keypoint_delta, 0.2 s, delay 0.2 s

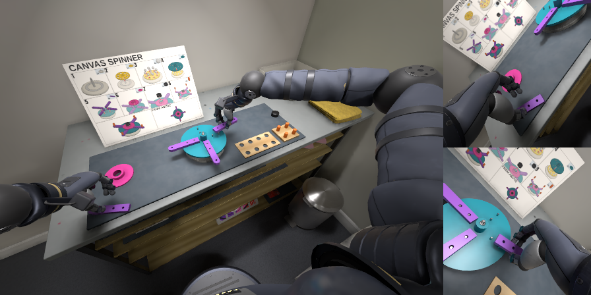R 10 416 509, 1 100 1, -64 0 77, 18, tips 15 30 124, 24 63 125, 7 62 125, -10 43 56, -22 42 51. L -322 434 204, 1 100 1, 6 1 -100, 31, tips 15 -24 125, 24 -70 125, 7 -70 125, -10 -40 66, -21 -39 59. Base. Camera 1358, 0 74 68, 100 0 0

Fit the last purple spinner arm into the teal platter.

R484507482486500509514500493t501514496i499494498m500493497r500500500l500500500 L496523498500500504499501495t500500500i500500500m500500500r500500500l500500500 B500500500
